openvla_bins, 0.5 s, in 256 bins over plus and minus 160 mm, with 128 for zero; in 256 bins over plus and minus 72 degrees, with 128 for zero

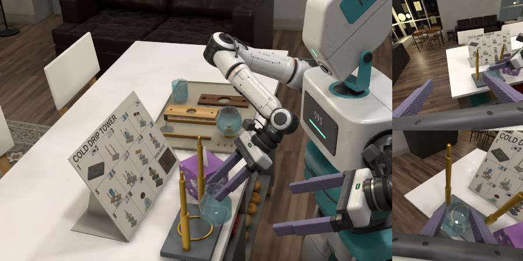R 53 158 1440, -68 70 20, -26 -49 83, 57. L 190 158 1093, -82 22 53, 37 -50 78, 128. Base. Camera 1055, -4 -86 -52

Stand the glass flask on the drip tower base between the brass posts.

87 150 156 128 128 128 102 128 128 128 128 128 128 255 128 128 128
